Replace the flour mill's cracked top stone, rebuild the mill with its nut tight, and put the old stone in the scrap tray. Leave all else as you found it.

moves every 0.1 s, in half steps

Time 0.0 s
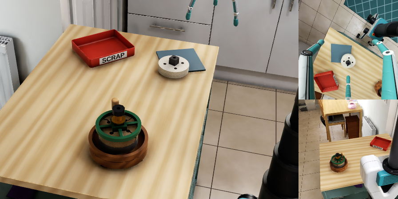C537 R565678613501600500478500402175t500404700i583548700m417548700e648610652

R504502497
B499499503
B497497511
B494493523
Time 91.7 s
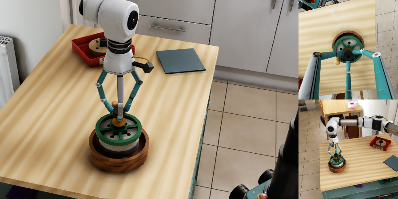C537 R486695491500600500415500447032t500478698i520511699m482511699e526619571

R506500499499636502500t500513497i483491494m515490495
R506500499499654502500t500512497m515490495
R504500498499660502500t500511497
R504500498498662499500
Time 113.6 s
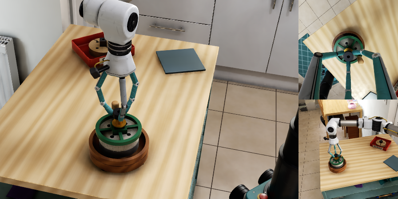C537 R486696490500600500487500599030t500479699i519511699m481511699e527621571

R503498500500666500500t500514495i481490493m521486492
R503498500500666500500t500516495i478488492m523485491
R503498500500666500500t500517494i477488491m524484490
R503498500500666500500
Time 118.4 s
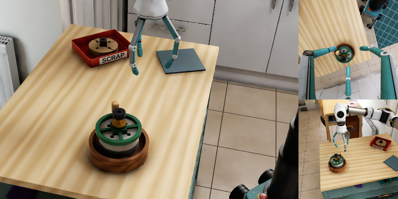C537 R505662503499600500541500409089t500449699i544525699m456526699e526609587

hold
hold
hold
hold
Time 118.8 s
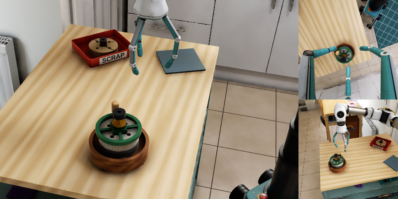C537 R505662503500600500541500409089t500449699i544525699m456526699e526609587

hold
hold
hold
hold
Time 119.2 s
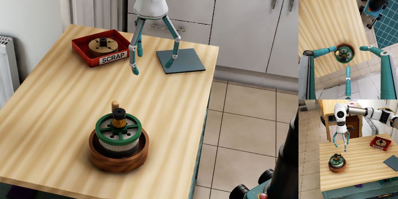C537 R505662503500600500541500409089t500449699i544525699m456526699e526609587

done
